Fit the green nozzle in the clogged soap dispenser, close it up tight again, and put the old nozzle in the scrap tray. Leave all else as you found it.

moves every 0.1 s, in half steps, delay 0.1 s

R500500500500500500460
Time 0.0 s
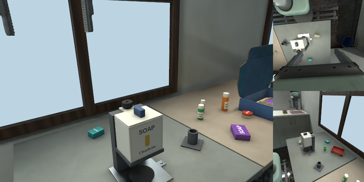C518 R465501332500600500416500446110e549467307

R505508507500510500460
R512520520500524500462
R523534538500548500500
R532546554500576500500
R537550561500596500500
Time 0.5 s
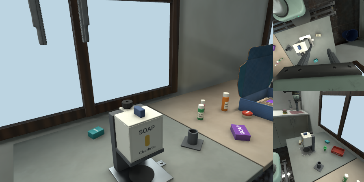C518 R470508340500600500402500480060e553466307

R536550563500606500500
R537548561500610500500
R536548559500612500500
R535546558500612500500
R534546559500612500500
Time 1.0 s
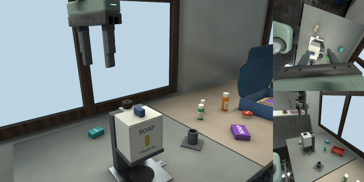C518 R479521355500600499426500567060e556466307

R535548560500612500500
R537552561501612498500
R534554555501600498500
R529554548502584501500
R520546534502562501500
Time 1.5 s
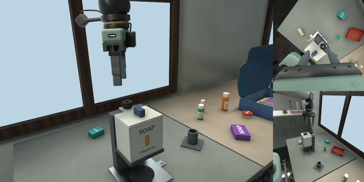C518 R489535371500600499517500599060e555466310

R512534520500540500500
R506524510500522500500
R503514504500512500500
R500508500
hold
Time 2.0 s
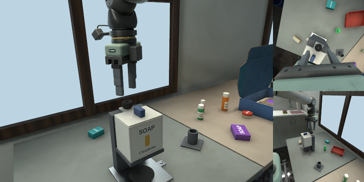C518 R491543375500600500544501590060e554467312

hold
R500500500500502500484
R500512500500510500500
R500526500500518500500
R498536499500520500500
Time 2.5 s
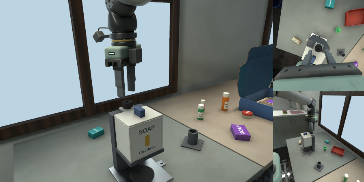C518 R491544375500600500549500587044e554467312

R498538499500518500500
R498532499500510500500
R500522500
R500514500
R500510500
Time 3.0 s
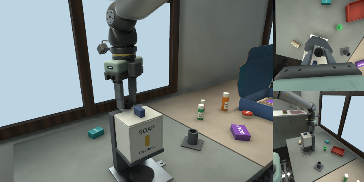C518 R491553375500600500558500582044e552467313

hold
hold
R500498500500500500460
R500500500500500500460
R500500500500500500468
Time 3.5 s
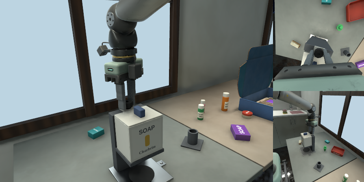C518 R491553375500600500558500582030e551467313

hold
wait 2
R498500499500484500500
R500500500500462500500
R500500500500430500500
R500500500500402500500
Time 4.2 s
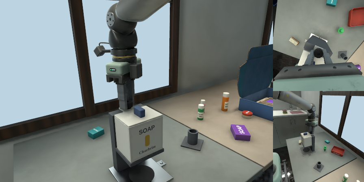C518 R491553375500600500531500595030e552467314

R500500500500390500500
R500500500500388500500
R500500500500388500500
R500500500500388500500
R500500500500388500500
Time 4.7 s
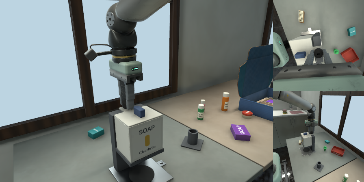C518 R491553375500600500433500574030e553467315

R500500500500388500500
R500500500500388500500
R500500500500386500500
R500500500500386500500
R500500500500386500500
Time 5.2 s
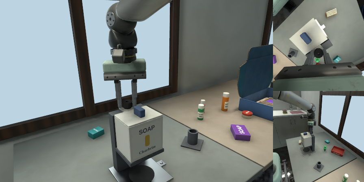C518 R491553375500600500403500476030e554467316

R497500501500388500500
R497500501500388500500
R497500501500388500500
R498500499500388500500
R498500499500388500500
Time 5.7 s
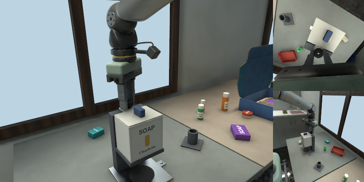C518 R491553375500600500464500407030e555467316

R498500499500388500500
R498500499500386500500
R498500499500386500500
R498500499500388500500
R498500499500388500500
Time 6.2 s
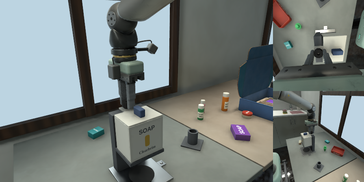C518 R491553375500600500572500431030e556467318

R498500499500388500500
R498500499500386500500
R498500499500386500500
R498500499500394500500
R499500497500428500500
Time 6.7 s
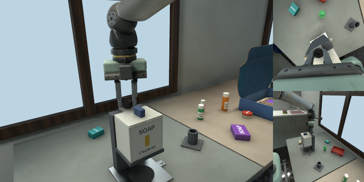C518 R491553375500600500596500528030e557467319

R499500497500464500500
R499500497500480500500
R499500497500484500500
R499500497500484500500
R499500497500484500500
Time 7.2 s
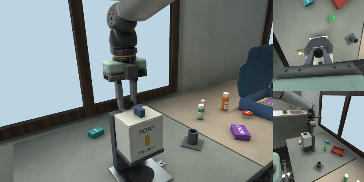C518 R491553375500600500586500551030e557467319

R499500497500484500500
R499500497500484500500
R499500497500484500500
R499500497500484500500
R499500497500484500500
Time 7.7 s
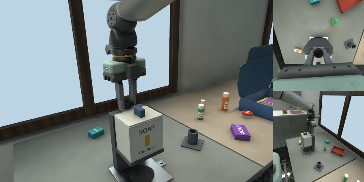C518 R491553375500600500577500564030e557467319

R499502497500484500500e507502508
R499502497500484500500e519502524
R501500498500490500500
Re510502510
hold
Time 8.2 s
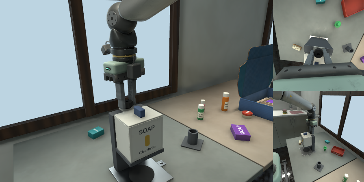C518 R491553375500600500569500572030e560468322

hold
R499500497500500500510
hold
R500500500500502500500
R501500503500536500500
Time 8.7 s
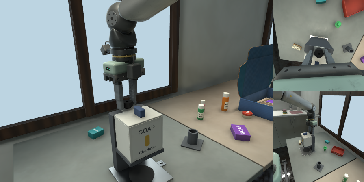C518 R491553375500600500569500572040e560468323

R500500500500584500500
R500500500501610498500
R500500500501616498500
R500500500500616500500
R500500500500616500500
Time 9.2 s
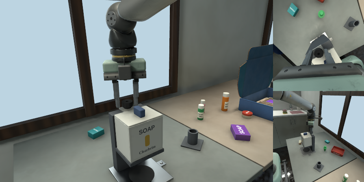C518 R491553375500600500599500485040e559468321

R500500500500616500500
R500500500500616500500
R500500500500618500500
R500500500500616500500
R500500500500616500500
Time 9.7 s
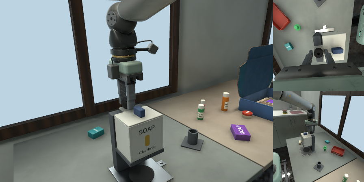C518 R491553375500600500541500409040e558468320

R500500500500616500500
R500500500500616500500
R500500500500618500500
R500500500500616500500
R500500500500616500500
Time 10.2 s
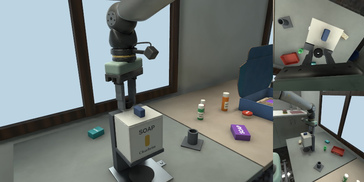C518 R491553375500600500429500430040e557467318

R500500500500618500500
R500500500500616500500
R500500500500616500500
R500500500499616502500
R500500500499616502500
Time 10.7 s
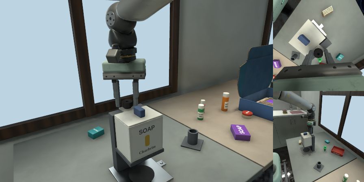C518 R491553375500600500402500522040e556467317

R500500500500616500500
R500500500500616500500
R500500500500616500500
R500500500500618500500
R500500500500616500500
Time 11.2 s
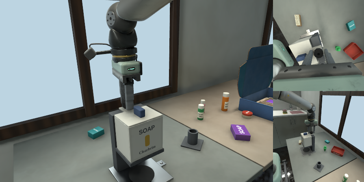C518 R491553375500600500476500597040e555467316

R500500500500586500500
R500500500500544500500
R500500500500522500500
R500500500500516500500
R500500500500516500500
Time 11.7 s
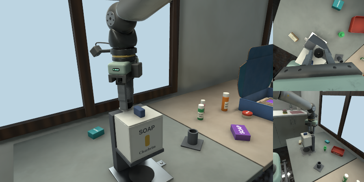C518 R491553375500600500532500595040e554467316

R500500500500516500500
R500500500500514500500
R500500500500514500500
R500500500500516500500
R500500500500516500500
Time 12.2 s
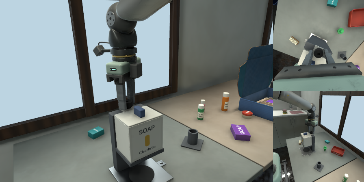C518 R491553375500600500547500588040e554467316

R500500500500516500500
R500500500500516500500
R500502500500516500500
R500502500500516500500e486500488
R500500500500514500460e480500478
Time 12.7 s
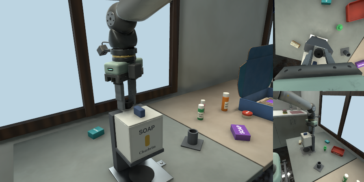C518 R491553375500600500559500581040e554467316

hold
hold
hold
R500498500500486500500
R500498500500442500500
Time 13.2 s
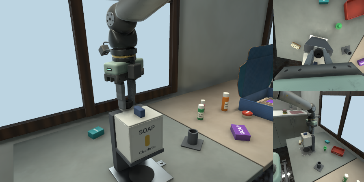C518 R491553375500600500562500579030e551467313

R501498498500402500500
R500498500500386500500
R500498500500382500500
R500498500500382500500
R500498500500384500500
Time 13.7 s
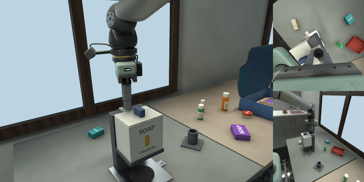C518 R491553375500600500472500596030e552467314

R500498500500384500500
R500498500500384500500
R500498500500384500500
R500498500500382500500
R500498500500382500500
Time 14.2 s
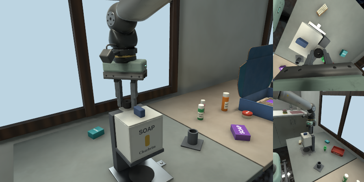C518 R491553375500600500400500507030e554467315

R500498500500384500500
R500498500500384500500
R497498501500384500500
R497498501500384500500
R497498501500382500500
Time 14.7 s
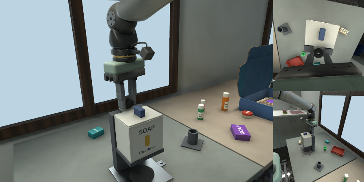C518 R491553375500600500440500420030e554467316

R498498499500382500500
R498498499500384500500
R498498499500384500500
R498498499500384500500
R498498499500384500500
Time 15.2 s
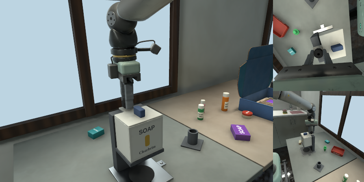C518 R491553375500600500545500410030e555467317

R498498499500384500500
R498498499500382500500
R498498499500382500500
R498498499500384500500
R498498499500396500500
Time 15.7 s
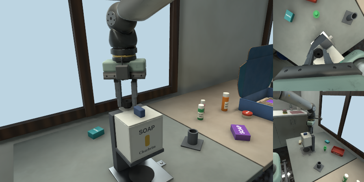C518 R491553375500600500599500511030e556467318

R499498497500434500500
R499498497500466500500
R499498497500482500500
R499498497500484500500
R499498497500484500500
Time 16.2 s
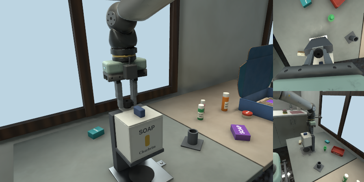C518 R491553375500600500589500546030e557467319

R499498497500484500500
R499498497500484500500
R499498497500484500500
R499498497500484500500
R499498497500484500500
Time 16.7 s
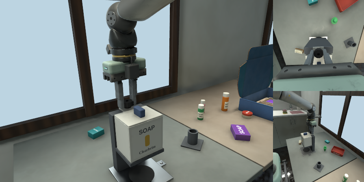C518 R491553375500600500580500560030e557467319

R499498497500484500500
R499500497500486500500
R499500497500486500500e515502519
R499498497500486500500e525504530
hold
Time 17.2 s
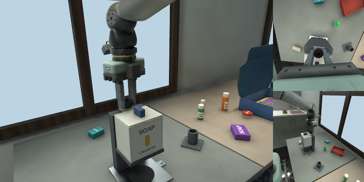C518 R491553375500600500570500572030e560468322

hold
R499498497500500500500
hold
R500500500
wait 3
R500500500500500500510
hold
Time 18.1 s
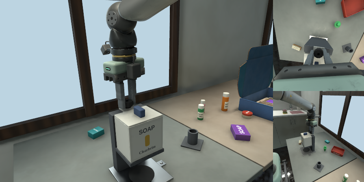C518 R491553375500600500569500573040e560468323

hold
hold
R500500500500508500500
R500500500500550500500
R501498498500594500500
R499498497500612500500
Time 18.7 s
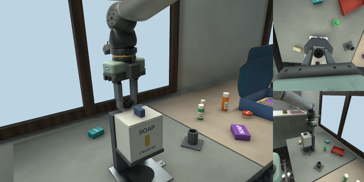C518 R491553375500600500580500561040e560468323

R500500500500616500500
R499500502500616500500
R500500500500616500500
R500500500500616500500
R500500500500616500500
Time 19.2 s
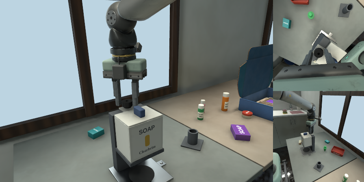C518 R491553375500600500591500458040e559468321

R500500500500616500500
R500500500500616500500
R500500500500616500500
R500500500500616500500
R500500500500618500500
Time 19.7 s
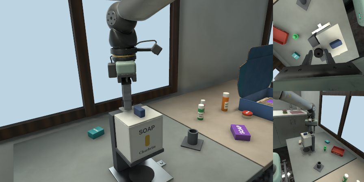C518 R491553375500600500503500400040e557467319

R500500500500618500500
R500500500500616500500
R500500500500616500500
R500500500500616500500
R500500500500616500500
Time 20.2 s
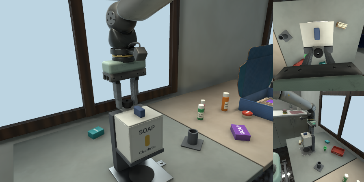C518 R491553375500600500407500463040e556467318

R500500500500616500500
R500500500499616502500
R500500500499616502500
R500500500500616500500
R500500500500616500500
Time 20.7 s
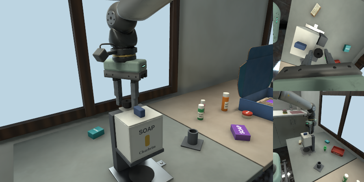C518 R491553375500600500425500566040e555467317

R500500500500616500500
R500500500500616500500
R500500500500610500500
R500500500500576500500
R500500500500538500500
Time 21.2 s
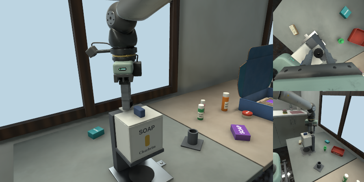C518 R491553375500600500520500598040e554467316

R500500500500522500500
R500500500500518500500
R500500500500516500500
R500500500500516500500
R500500500500518500500
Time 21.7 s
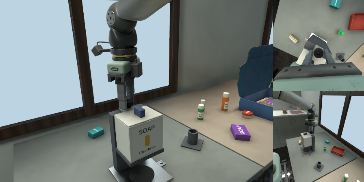C518 R491553375500600500538500592040e554467316

R500500500500518500500
R500500500500518500500
R500500500500518500500
R500500500500518500500
R500502500500518500500e490500490
